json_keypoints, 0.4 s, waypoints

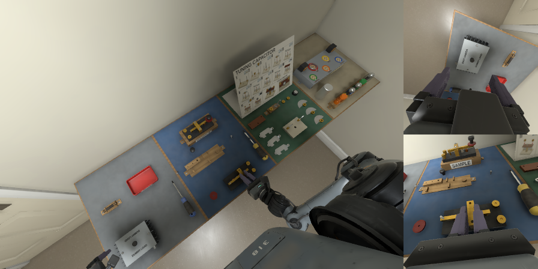R 189 -280 66, 83 0 -56, 0 -100 0, 17. L 221 325 219, 11 -9 -99, 99 14 10, 94. Base. Head -36 69. Camera 205 -33 956, 29 -22 -93, -59 -81 0
{"right": {"points": [90.2, -279.8, 133.1, 189.3, -261.5, 65.5, 189.3, -298.1, 65.6]}, "left": {"points": [207.3, 335.5, 337.8, 277.1, 332.6, 224.9, 164.7, 317.1, 213.3]}, "base": [0.0, 0.0, 0.000], "head": [-0.635, 1.198]}

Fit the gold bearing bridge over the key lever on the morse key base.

{"right": {"points": [91.5, -279.6, 125.8, 190.7, -265.5, 58.3, 190.7, -293.5, 58.3]}, "left": {"points": [207.5, 335.3, 337.7, 277.3, 332.4, 224.7, 164.9, 316.9, 213.2]}, "base": [0.1, 0.1, 0.000], "head": [-0.633, 1.198]}
